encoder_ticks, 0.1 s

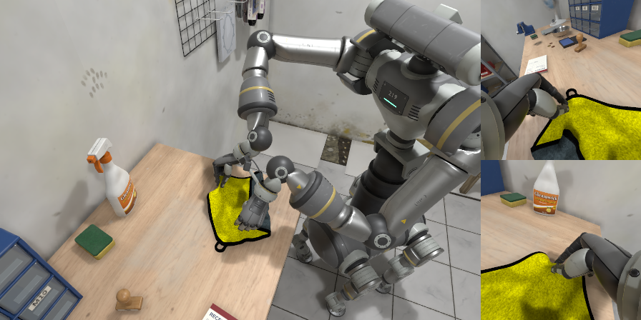R joints 111 31 -126 105 -137 67 -29, 643 -120 945, 31 29 -90, 67 -74 0, 0, tips 14 31 105, 14 44 106, 5 37 53, -8 36 47, -18 35 42. L joints 47 8 -40 99 -6 -97 92, 645 38 945, 31 -30 -90, -67 -74 1, 0, tips 12 -33 104, 15 -42 105, 5 -37 58, -8 -35 51, -18 -34 47. Torso joints 247. Camera 804 466 1653, -26 -66 -71, -92 38 -1
3311,2401,620,3246,488,2816,1713,0,14,31,105,14,44,106,5,37,53,-8,36,47,-18,35,42,2583,2141,1596,3173,1974,941,3092,0,12,-33,104,15,-42,105,5,-37,58,-8,-35,51,-18,-34,47,247

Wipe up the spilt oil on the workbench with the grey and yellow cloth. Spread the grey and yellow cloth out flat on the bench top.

3311,2397,619,3245,489,2821,1713,0,19,71,80,23,7,79,5,37,53,-9,36,47,-18,35,42,2585,2139,1593,3170,1970,937,3093,0,13,-36,103,15,-38,104,5,-37,58,-9,-35,51,-18,-33,47,247
